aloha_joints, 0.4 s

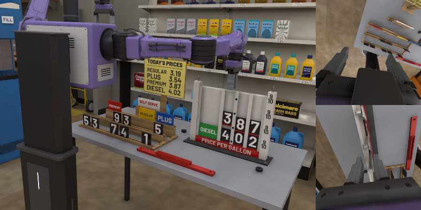R joints 97 88 87 83 -51 -116 -47, 437 -596 318, 0 0 -100, -98 17 0, 26. L joints 153 16 33 72 10 -112 61, 530 180 564, 0 0 -100, 0 -100 0, 94. Torso joints 820. Base. Camera -872 -810 558, 88 39 -26, 42 -91 4
[2.668, 0.271, 0.581, 1.257, 0.168, -1.949, 1.069, 1.00, 1.699, 1.544, 1.525, 1.449, -0.898, -2.029, -0.813, 0.28, 0.820, 0.000, 0.000, 0.000]

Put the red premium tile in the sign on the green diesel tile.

[2.669, 0.272, 0.581, 1.258, 0.168, -1.948, 1.069, 1.00, 1.762, 1.526, 1.563, 1.454, -0.816, -2.183, -0.704, 0.28, 0.820, 0.000, 0.000, 0.000]
